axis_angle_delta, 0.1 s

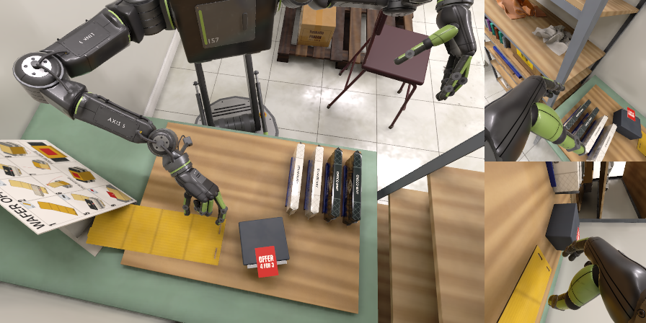R 588 -167 99, 67 -25 -70, 41 91 7, 75, tips 15 2 124, 24 92 126, 6 92 125, -10 40 66, -21 40 59. L 446 368 345, 37 -69 -62, -80 -58 17, 96, tips 15 12 123, 21 -106 124, 4 -106 125, -13 -107 122, -28 -104 102. Base. Camera 737 -72 797, -37 5 -93, 20 98 -2

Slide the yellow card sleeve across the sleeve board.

right position: 0.0 0.1 0.1; rotation: 0.19 0.68 0.71 0.3; gripper: 7.6; index: 0.0 0.0 0.0; middle: 0.0 0.0 0.0; ring: 0.0 0.0 0.1; little: -0.1 0.0 0.0
left position: 0.0 0.0 0.0; rotation: 0.68 -0.66 0.31 0.1
base: 0.0 0.0 0.0
